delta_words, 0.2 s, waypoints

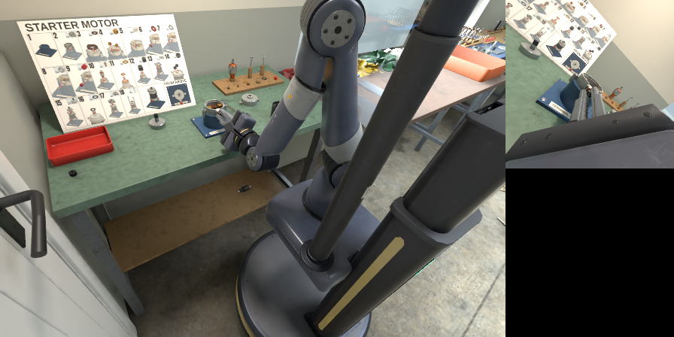R -57 435 692, -55 -1 83, 43 -86 27, 9. Base. Camera 1353, 6 69 72, 100 -9 0

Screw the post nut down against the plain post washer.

R down 1 tipaway 0 open 15
